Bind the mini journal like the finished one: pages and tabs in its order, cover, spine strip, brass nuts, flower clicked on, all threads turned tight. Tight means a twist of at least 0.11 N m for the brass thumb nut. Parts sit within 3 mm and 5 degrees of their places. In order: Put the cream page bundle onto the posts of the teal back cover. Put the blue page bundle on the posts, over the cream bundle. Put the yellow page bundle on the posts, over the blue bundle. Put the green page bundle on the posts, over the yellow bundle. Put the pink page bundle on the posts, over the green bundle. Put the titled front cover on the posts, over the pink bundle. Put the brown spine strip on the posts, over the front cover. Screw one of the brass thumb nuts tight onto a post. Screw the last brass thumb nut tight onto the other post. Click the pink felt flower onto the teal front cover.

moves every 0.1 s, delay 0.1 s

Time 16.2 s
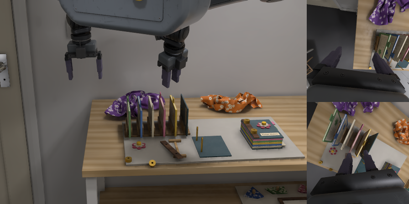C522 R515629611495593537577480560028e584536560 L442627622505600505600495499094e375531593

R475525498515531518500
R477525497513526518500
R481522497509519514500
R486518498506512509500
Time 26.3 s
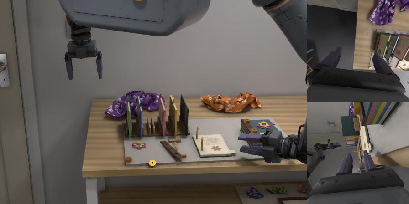C522 R573664572417516554521598502035e605579498 L442627622505600505600495499094e375531593

hold
hold
R484495507501500495492
R465490514501500490500
R453487519502500484500e524473504
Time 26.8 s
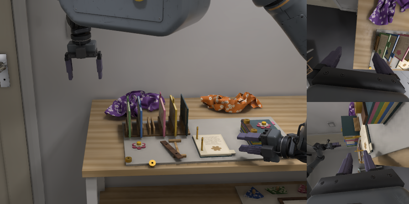C522 R570664573418518554523597503035e608576498 L442627622505600505600495499094e375531593

R447486521503500478500
R445485522503500474500
R445485522503500471500
R447486521503500470500
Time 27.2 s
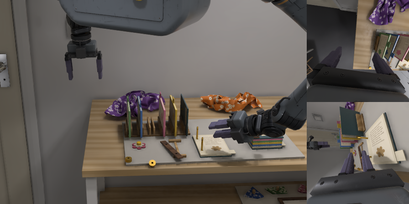C522 R548657583427541555552585506027e616565502 L442627622505600505600495499094e375531593

R450486521503500470500
R450486521504500470500e479500542
R450486522504500470500e468503549
R450486523503501471500e456506552
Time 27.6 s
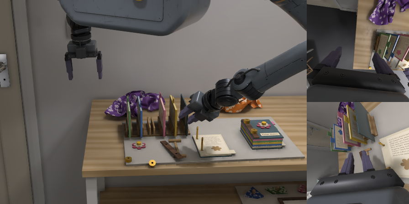C522 R526651593452566557584553509027e612563517 L442627622505600505600495499094e375531593

R449485524503501472500
R450486523503501476500
R454488520503501480500
R464494515502501486500
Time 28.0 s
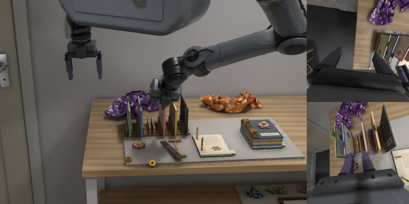C522 R503645603481577560598515511027e590566539 L442627622505600505600495499094e375531593

R473499511501500492500
R487502505500500496500
hold
R501500500
